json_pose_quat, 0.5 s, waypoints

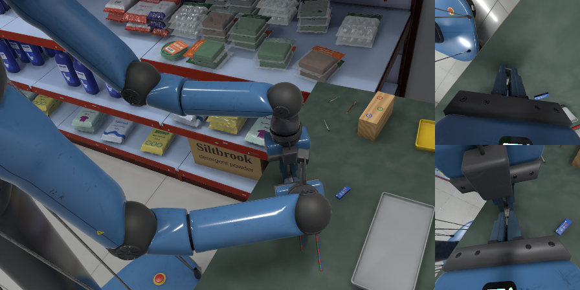R 523 -105 35, 15 78 -61, 98 -19 0, 9. L 532 -61 28, 0 0 -100, 98 -19 0, 11. Camera 306 -690 810, 8 71 -70, 95 -27 -16
{"right": {"position": [0.523, -0.105, 0.035], "rotation": [0.280, -0.692, -0.573, -0.339], "gripper": 0.009}, "left": {"position": [0.532, -0.061, 0.028], "rotation": [0.003, -0.770, -0.638, -0.001], "gripper": 0.011}}

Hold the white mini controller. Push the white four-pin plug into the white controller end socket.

{"right": {"position": [0.525, -0.093, 0.035], "rotation": [0.289, -0.687, -0.568, -0.349], "gripper": 0.000}, "left": {"position": [0.531, -0.062, 0.028], "rotation": [0.001, -0.767, -0.641, 0.000], "gripper": 0.000}}
